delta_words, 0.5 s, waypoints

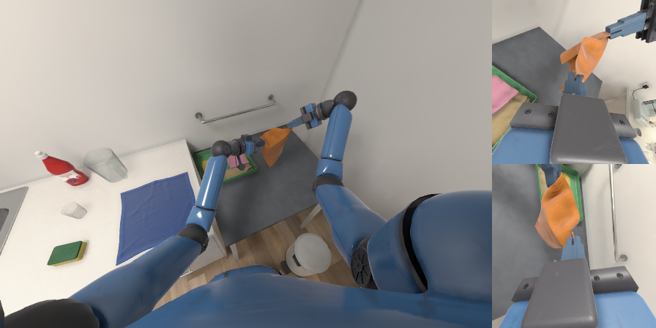R 206 483 602, -67 69 28, -36 -63 69, 2. L 70 541 546, 73 39 57, 68 -34 -65, 2. Base. Head -10 52. Camera 1630, 0 79 61, 100 0 0

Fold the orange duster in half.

R right 14 down 20 near 3 tipnear 12 cw 9 tipleft 9 open 1 L left 8 up 31 away 2 tipnear 9 ccw 4 open 1 B500500500
